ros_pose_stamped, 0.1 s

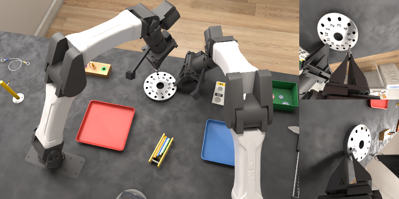R 436 -12 824, -10 67 -73, -11 73 68, 15. L 457 75 875, 24 -15 -96, 51 86 0, 7. Camera -38 -131 1637, 42 21 -88, 32 -94 -7
right_pose: {position: {x: 0.4357, y: -0.0116, z: 0.8237}, orientation: {x: 0.068, y: -0.929, z: -0.363, w: 0.028}}
right_gripper: {position: 0.0148}
left_pose: {position: {x: 0.4570, y: 0.0747, z: 0.8753}, orientation: {x: 0.261, y: 0.955, z: -0.039, w: 0.138}}
left_gripper: {position: 0.0066}

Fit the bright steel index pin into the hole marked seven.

right_pose: {position: {x: 0.4358, y: -0.0115, z: 0.8236}, orientation: {x: 0.068, y: -0.929, z: -0.364, w: 0.028}}
right_gripper: {position: 0.0144}
left_pose: {position: {x: 0.4599, y: 0.0754, z: 0.8718}, orientation: {x: 0.259, y: 0.955, z: -0.038, w: 0.137}}
left_gripper: {position: 0.0000}
